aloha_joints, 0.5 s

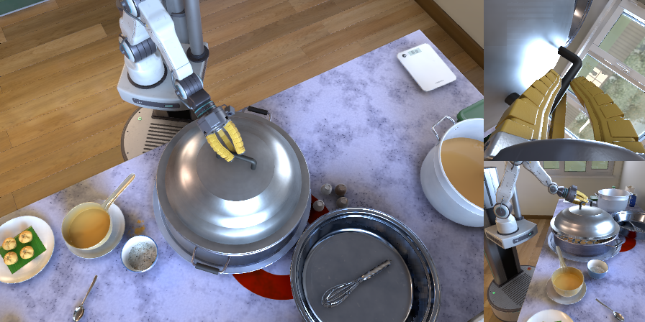R joints -45 19 121 -28 45, 461 400 314, 65 65 -38, -30 69 66, 16. Torso joints 435. Camera 947 463 1318, -42 -4 -90, -13 99 2
[-0.783, 0.338, 2.111, -0.486, 0.791, 0.16, 0.435]

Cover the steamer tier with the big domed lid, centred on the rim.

[-0.782, 0.384, 2.143, -0.562, 0.789, 0.01, 0.435]
